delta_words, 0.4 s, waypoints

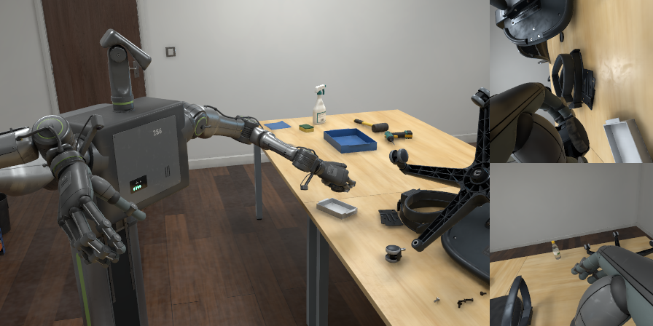R -229 419 844, 71 70 -7, -10 1 -100, 114, tips 18 -13 147, 25 124 148, 5 125 149, -15 125 145, -33 123 122. L 352 805 1961, 23 63 74, -94 -7 34, 46, tips 17 -22 148, 28 -83 150, 8 -88 149, -12 -51 67, -26 -49 61. Camera 963, -1 33 94, 100 4 0

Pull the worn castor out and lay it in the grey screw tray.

R right 0 L down 76 away 101 tipaway 6 ccw 5 tipleft 2 close 15t505461488i497523493m499518494r500500500l501501500
